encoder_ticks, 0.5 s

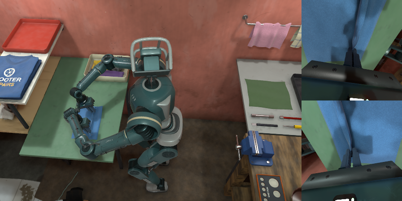R joints 79 19 -96 74 99 -91 -39, 452 -83 821, -34 -2 -94, 94 6 -35, 8. L joints 70 21 -82 77 89 -97 -31, 442 80 822, -34 -2 -94, -94 -5 35, 2. Torso joints 364. Base. Camera -63 914 2274, 7 -61 -79, -100 -9 -1
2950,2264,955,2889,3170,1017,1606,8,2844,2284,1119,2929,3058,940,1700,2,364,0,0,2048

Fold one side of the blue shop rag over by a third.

2969,2318,956,3028,3137,1044,1691,5,2861,2322,1106,3037,3045,962,1768,0,363,0,0,2048
